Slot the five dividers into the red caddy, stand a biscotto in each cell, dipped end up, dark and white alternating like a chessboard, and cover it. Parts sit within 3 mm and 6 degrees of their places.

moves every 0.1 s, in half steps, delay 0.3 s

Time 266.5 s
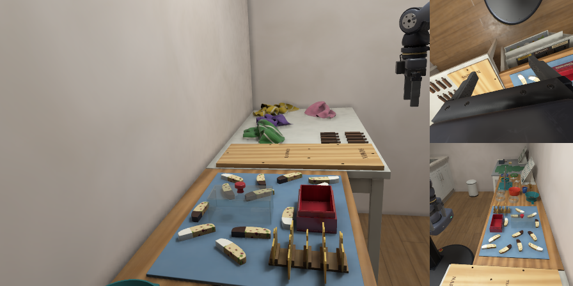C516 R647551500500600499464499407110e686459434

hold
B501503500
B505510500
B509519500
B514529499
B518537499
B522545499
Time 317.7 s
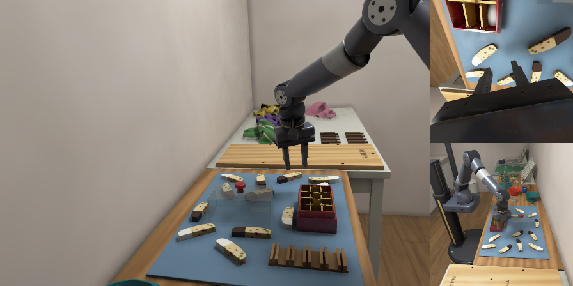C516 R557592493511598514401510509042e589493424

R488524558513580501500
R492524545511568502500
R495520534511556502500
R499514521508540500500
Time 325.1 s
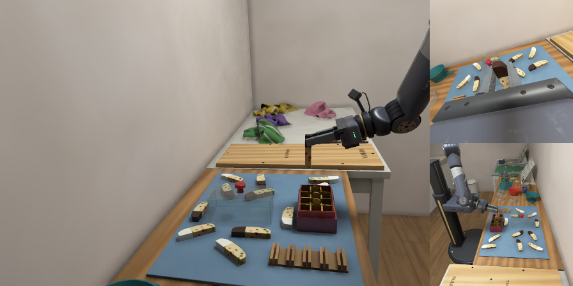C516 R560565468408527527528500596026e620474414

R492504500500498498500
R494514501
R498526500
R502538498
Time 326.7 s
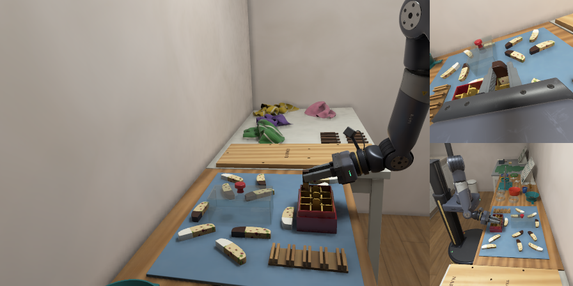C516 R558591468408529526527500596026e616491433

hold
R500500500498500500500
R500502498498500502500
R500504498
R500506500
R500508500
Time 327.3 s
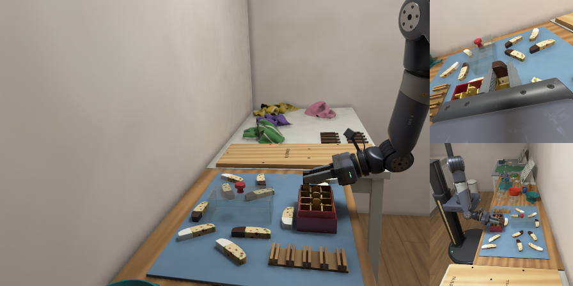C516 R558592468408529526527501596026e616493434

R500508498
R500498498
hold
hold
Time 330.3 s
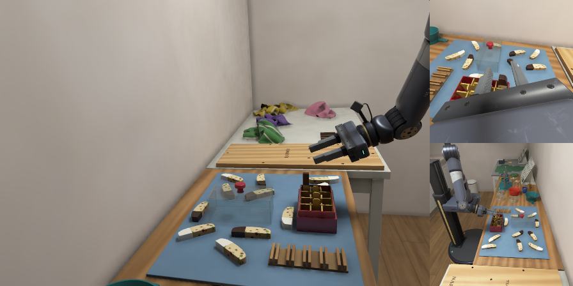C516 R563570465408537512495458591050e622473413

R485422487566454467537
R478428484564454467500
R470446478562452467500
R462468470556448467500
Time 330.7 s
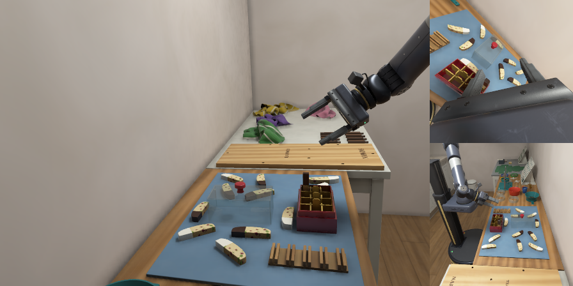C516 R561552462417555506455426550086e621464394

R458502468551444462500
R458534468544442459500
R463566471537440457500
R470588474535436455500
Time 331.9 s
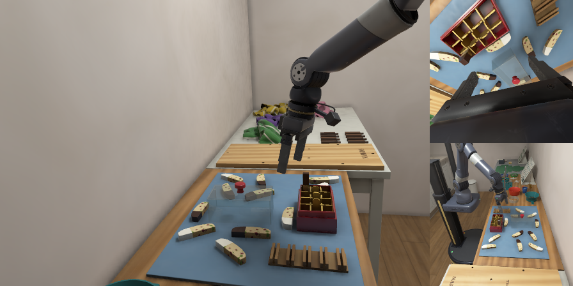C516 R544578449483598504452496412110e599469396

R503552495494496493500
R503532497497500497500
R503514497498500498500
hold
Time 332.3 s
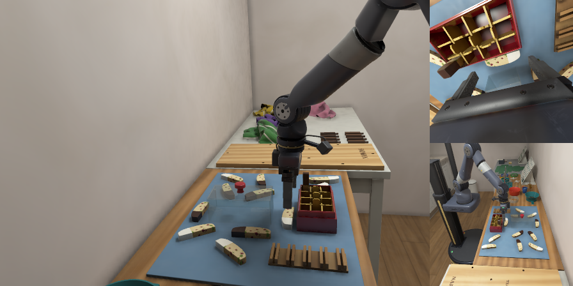C516 R544600448499600501469501405110e586480406

hold
hold
hold
R500506502500502500500
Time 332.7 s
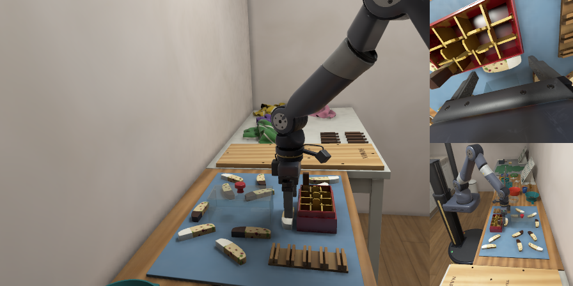C516 R544603448500600500469500405110e585482407

R500514502
R498522502
R498526500
R500530500
R502528500502500500500
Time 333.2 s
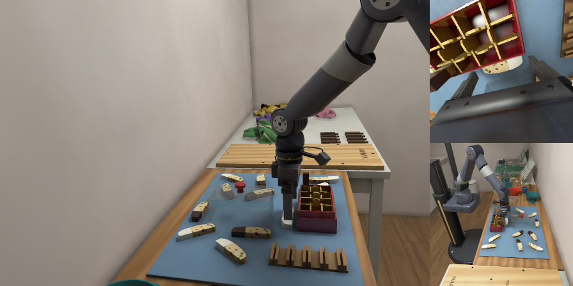C516 R544606448500600500469500405110e584483408

R502522500
R502514498
R500506500
R502502500
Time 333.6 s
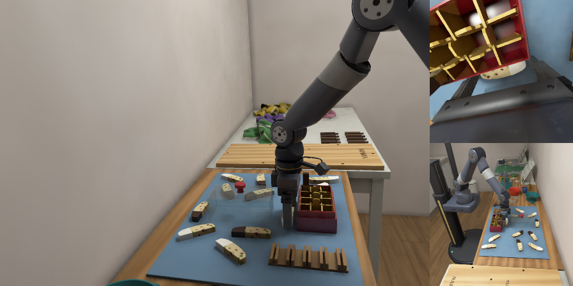C516 R544611448500600500468500405110e581486410

hold
R502500500500500500484
hold
hold
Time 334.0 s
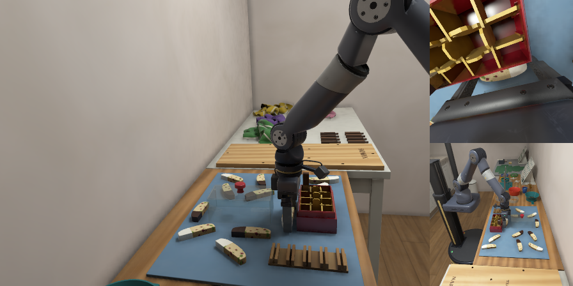C516 R544613448500600500469501405110e581487411

hold
hold
hold
R502492500
R502484500
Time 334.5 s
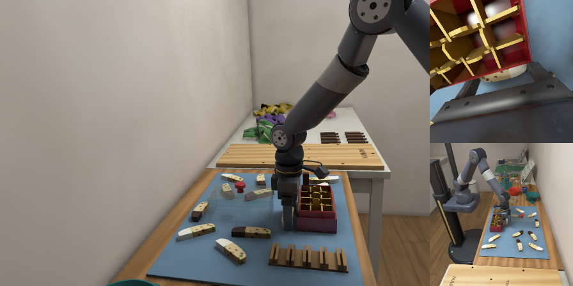C516 R544613448500600500469501405095e581487411

R502468500
R501450504
R502430508500502500500
R505416513
R507404521500504500500
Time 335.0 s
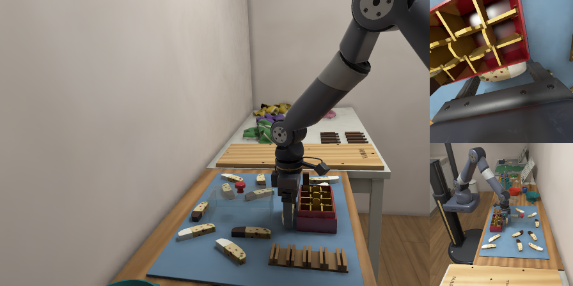C516 R544608448500600500469501405095e583484409

R511404528500504500500
R513410540500504500500
R518416553500506500500
R521430567500506500500
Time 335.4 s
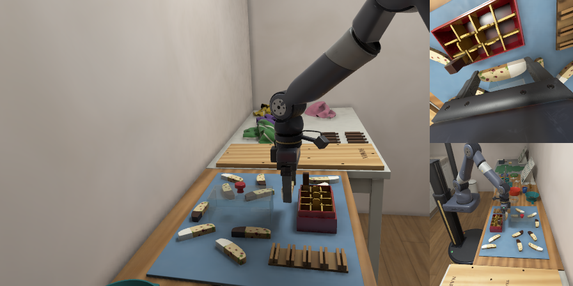C516 R545589452500600501466501406095e591476404

R523446577500506500500
R528468586500506500500
R530486589500506500500
R531510591500506500500
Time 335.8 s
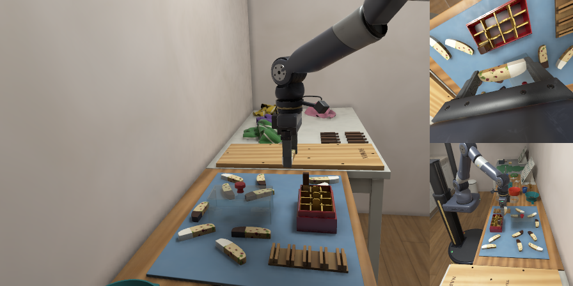C516 R549573465500600500463500407095e595476406

R528528588500508500500
R527548584500508500500
R523560575502506500500
R521574565502506500500
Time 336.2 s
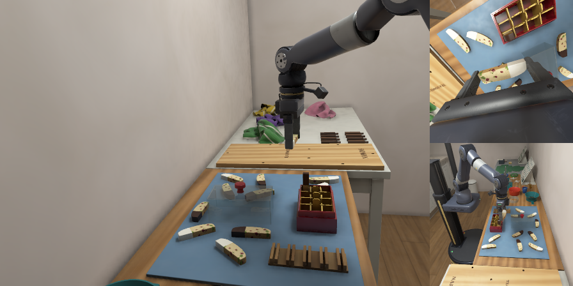C516 R555572485500600500459500409095e596484419

R519584555502506500500
R516592542500506500500
R511592530500506502500
R507582521502506502500
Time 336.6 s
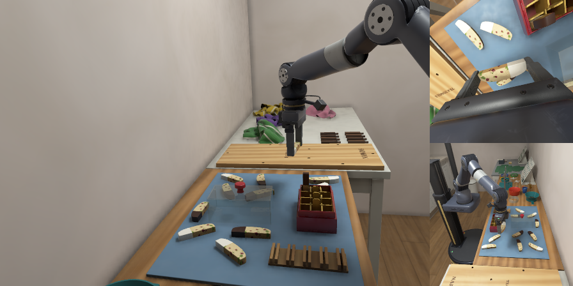C516 R560586500500600499454500411095e594498432

R505566511
R505548503500502500500
R502528502500502500500
R502512500
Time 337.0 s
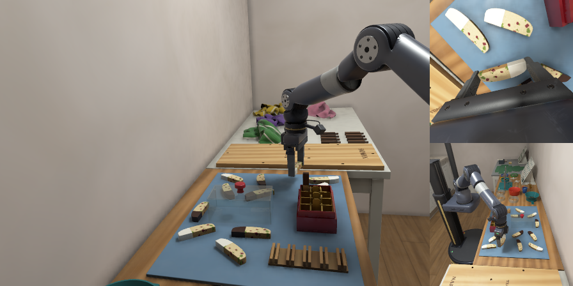C516 R562605507500600500450500413095e593510439

hold
hold
hold
hold
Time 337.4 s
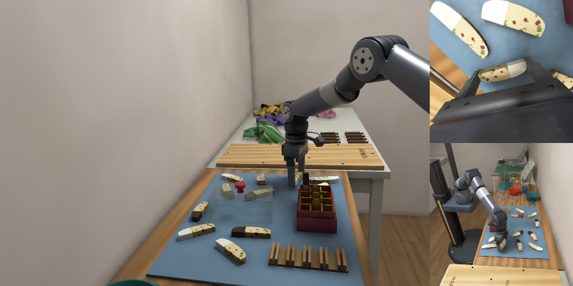C516 R562611507500600499449500414095e593512440

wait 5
R502500498
R502502498
R500506500
R500508500
R502508498
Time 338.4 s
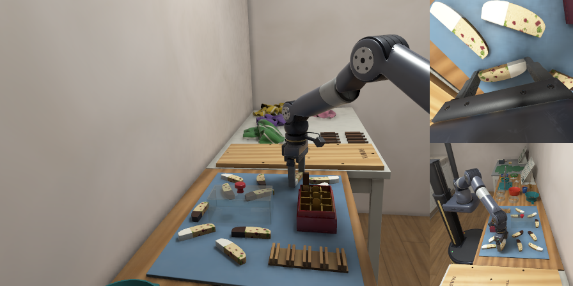C516 R562611507500600500449500414095e593512440

R502506498
R502506498
R502498498
hold
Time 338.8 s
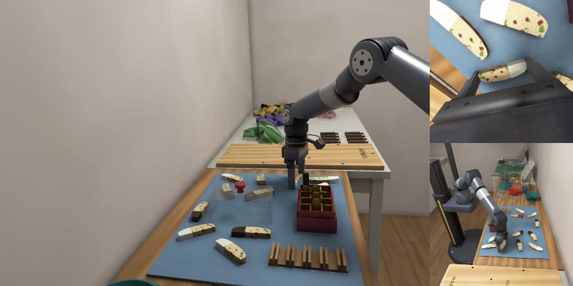C516 R562613507500600500449500414095e593513440

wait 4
R500498500502500500515
hold
hold
hold
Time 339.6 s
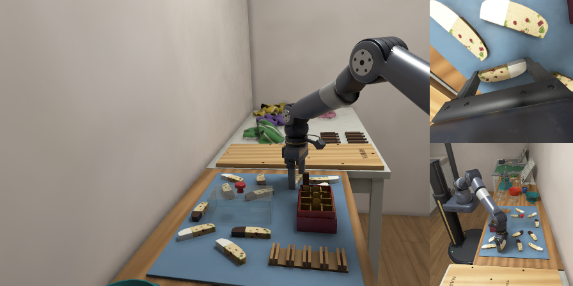C516 R562613507500600500449500414095e593513440

hold
hold
R502494498
R502488498
R500480498500502500500
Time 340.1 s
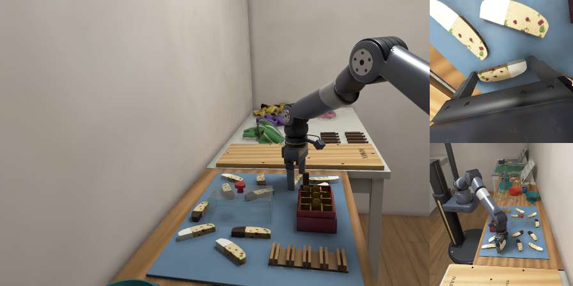C516 R562613507500600500449500414110e593513440

R500474500500506502500
R500468500502516502500
R502466498506528501500
R497470497509546502500
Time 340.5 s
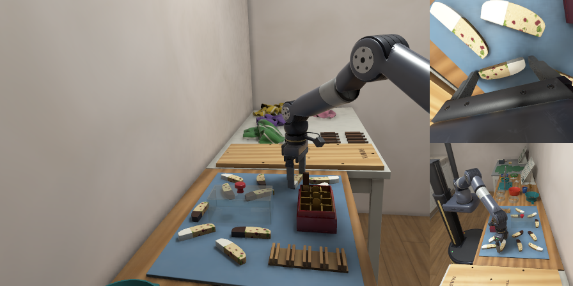C516 R562609508500600500448500415110e593511439

R497474497511560504478
R494480493513570503500
R492484490515576505461
R489490488515580505500
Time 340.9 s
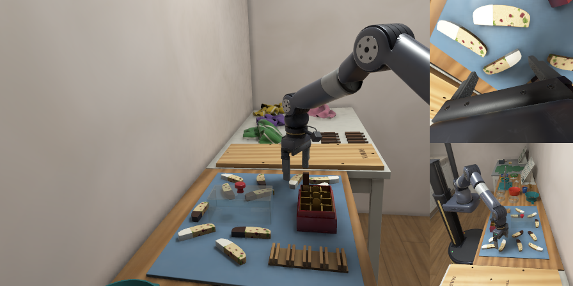C516 R562604507500600505427503432108e594506437

R491494486515580505460
R490498484515578505465
R491498486515576505500
R491500488513568505500
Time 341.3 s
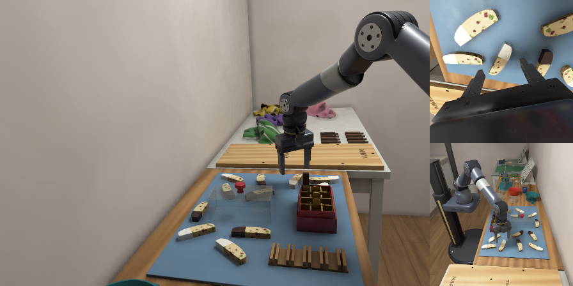C516 R559601505504598517401506490068e591500431

R493502489511556504500
R496502493509540502500
R499502494506526501500
R501500496502512502500
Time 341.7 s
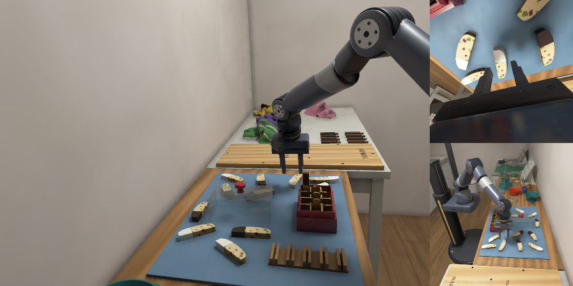C516 R557602503512597523408502540042e588499428

hold
hold
hold
R502504500
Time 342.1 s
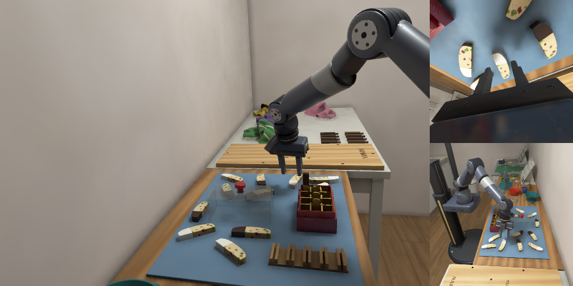C516 R557602502514596524414500551042e587499428

R502512500500498500500
R502522500
R502530500500498500500
R502532498
R502530498
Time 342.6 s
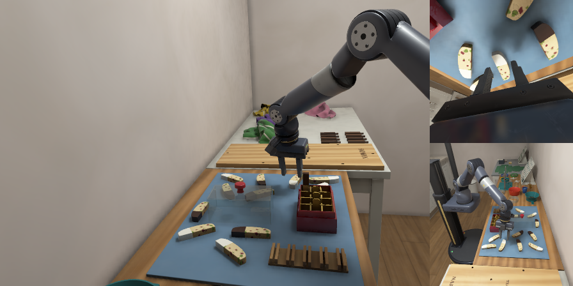C516 R557605502514596524413500550042e586500429

R502522500
R502514500
R502506498
hold
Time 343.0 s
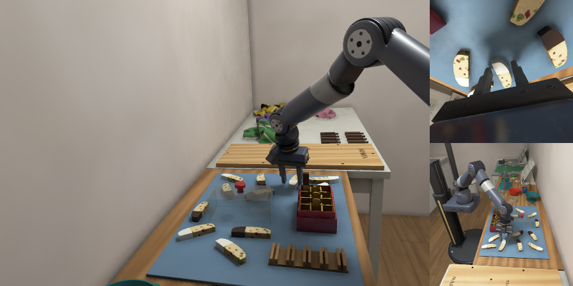C516 R557611502514596524413500550042e585504431

hold
R500498500500500500483
hold
hold
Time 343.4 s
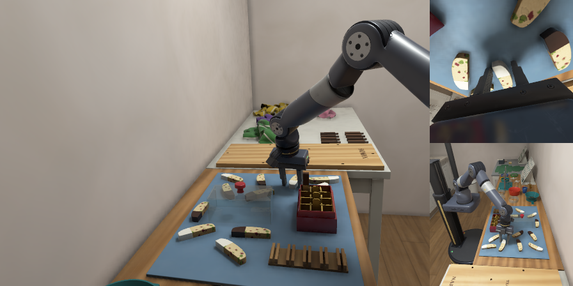C516 R557612502514596524413500550042e585504431

hold
hold
R502498498500500500497
hold
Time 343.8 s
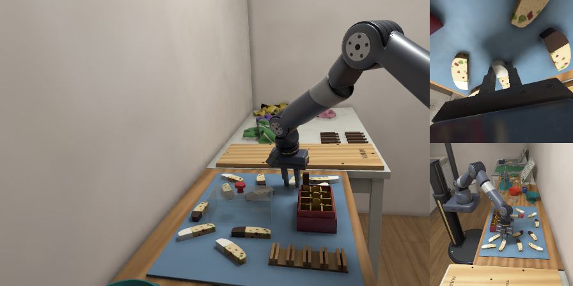C516 R557612502514596524413500550025e585504431

R502498500500500500496
R502498500500500500509
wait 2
R502492498500500502500
R501484496499502504500
R500468492494508512500
R501454485490514521500
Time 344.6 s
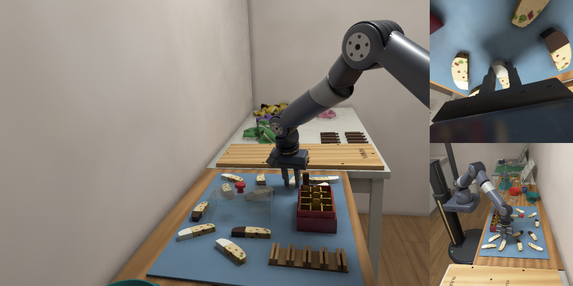C516 R557612502513596524413500550026e585504431

R500434473487522532500
R497418462481528541500
R495408452478532550500
R494404446478536556500
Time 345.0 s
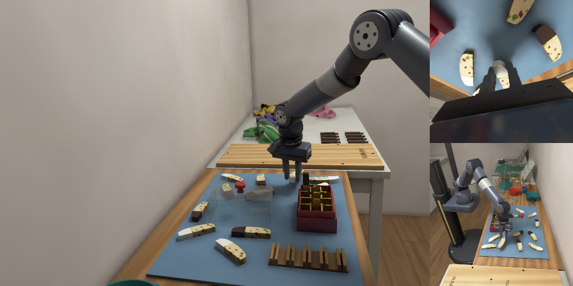C516 R557602499501599517420491559026e591496428

R493400440476538559500
R494402438474538559500
R495402433474538559500
R497408431476536557500
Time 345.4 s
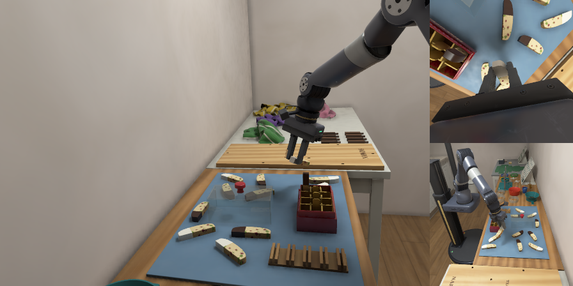C516 R556585489470595507441476577026e601485422

R497420425476536557500
R496436421474534559500
R497464423472534560500
R498492435474532557500
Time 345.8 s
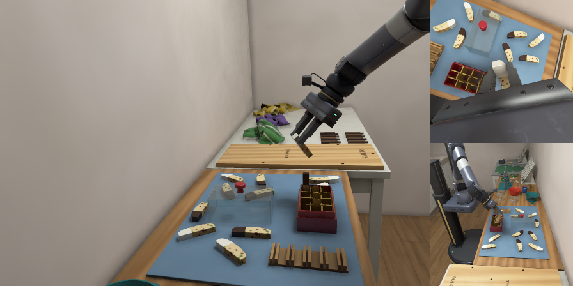C516 R555563473430571506482475595026e615469405

R501516459480530550500
R507530478484530538500
R506530492489524525500
R506524499493516516500
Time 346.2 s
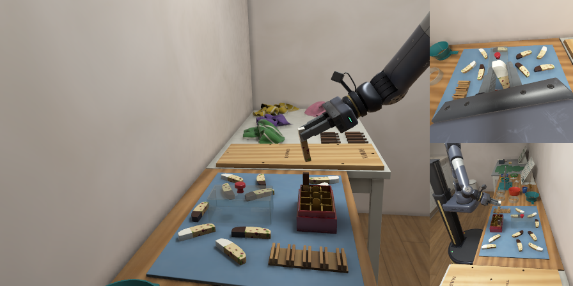C516 R555560459409539516514492599026e619468402

R502514500498506509500
R502504500
R500500500500500500500
R500498500
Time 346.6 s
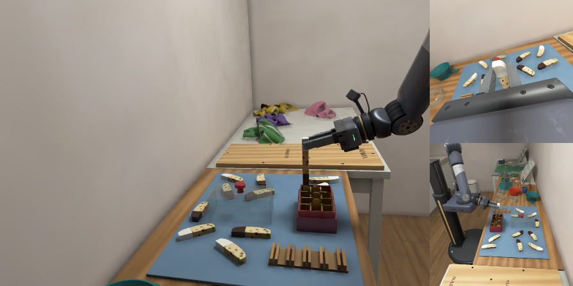C516 R556565458407527526527500596026e617471410

hold
R500500500
R500504500
R498516500498500500500
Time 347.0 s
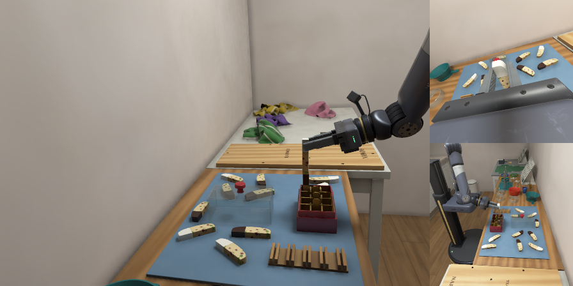C516 R556565458407527526527500596026e617471410

R498530500
R500542500
R500548500
R500550500
R500552498
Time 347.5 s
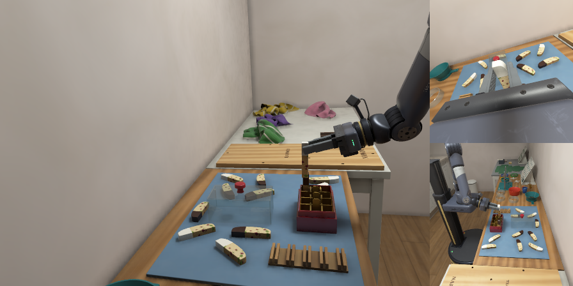C516 R555568459407528526527501596026e617474413

R500554498
R500556498
R500548500
R502540500
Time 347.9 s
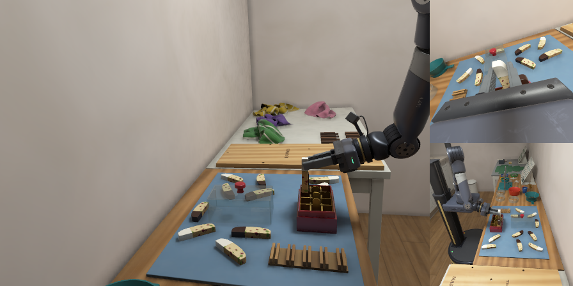C516 R555579459407527526527501596026e614481423

R502526500
R500512498
R500506498
hold
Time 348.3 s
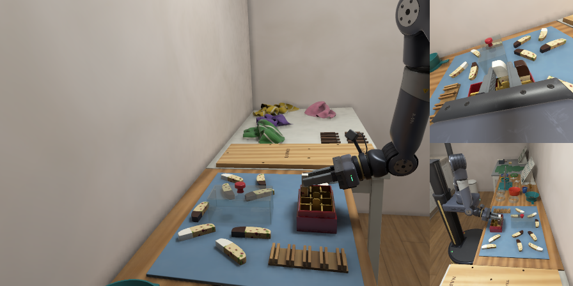C516 R555591459407528526527501596026e612491432

hold
hold
hold
hold
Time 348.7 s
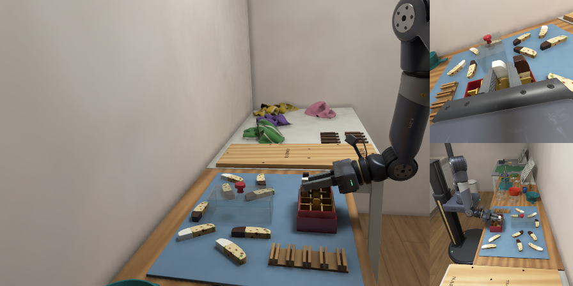C516 R555592459407528526527501596026e612492433

hold
hold
R500500500500500500510
R500500500500500500504
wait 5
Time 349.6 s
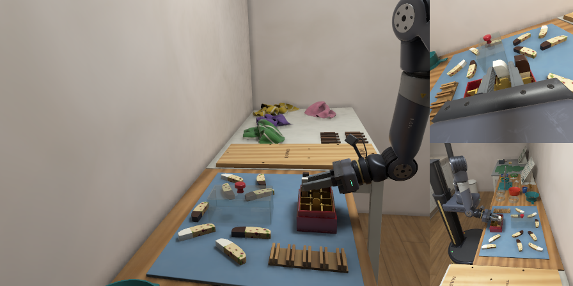C516 R555593459407528526527501596030e612492433

R505494497
R509490496
R513480495502498500500
R515472495503494495500
R513460495508484488500
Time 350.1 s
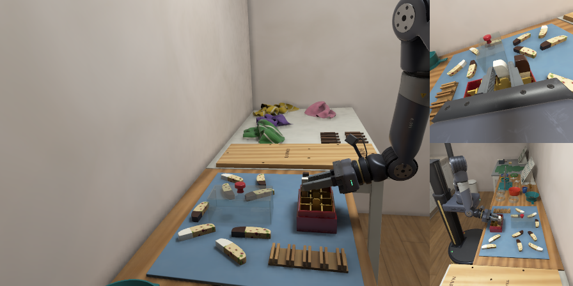C516 R556592458407528526527501596030e613491433

R504452499514476480500
R490448512522466468500
R479454527530458458505
R472466547535456453500
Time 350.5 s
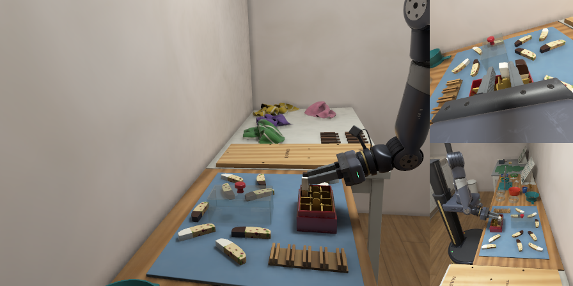C516 R559585458407532519519495598030e617482424

R464476566538454448507
R459494573538454448500
R456508580540452448504
R458524579538452450500
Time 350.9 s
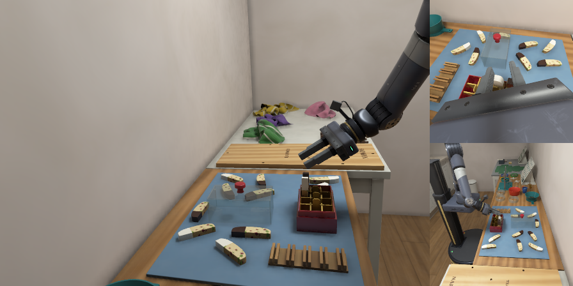C516 R555577464416554504488475596035e615475415

R457532581538452448500
R462542576538454448500
R466550575538454448500
R471560570538452448500
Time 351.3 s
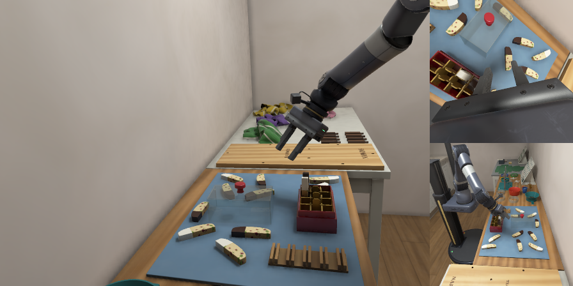C516 R545578481443582497443463574042e605480419

R475566561536454451500
R482562547533460456500
R489552533527468465500
R495538522519476475500
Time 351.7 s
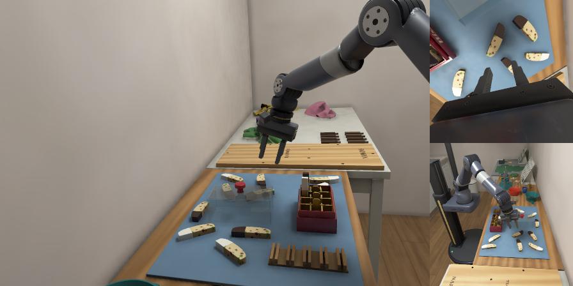C516 R537589497477597508411476539042e590495427

R498526511511484483500
R500512502506492492500
hold
hold
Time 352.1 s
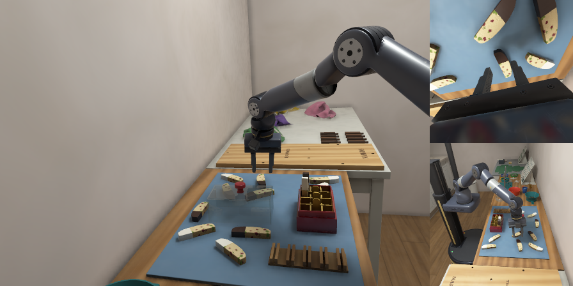C516 R534600506500597525401497512042e579508429

R502498500500500500500
hold
R502500500
R502506498
R500512498
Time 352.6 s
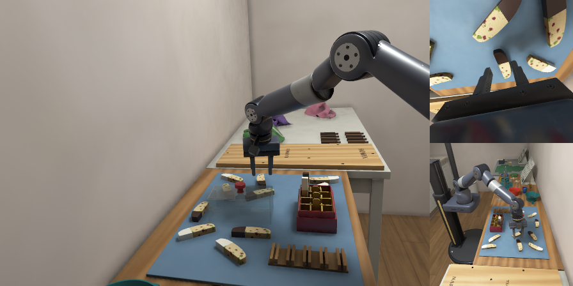C516 R533602506502596527400500508042e578509429

R498520498
R498528498
R500532498
R500528498
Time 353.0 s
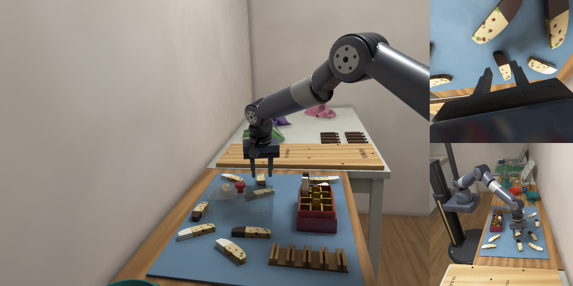C516 R533605506502596527400500508042e578511430

R502522500
R502514500
R502506500
hold
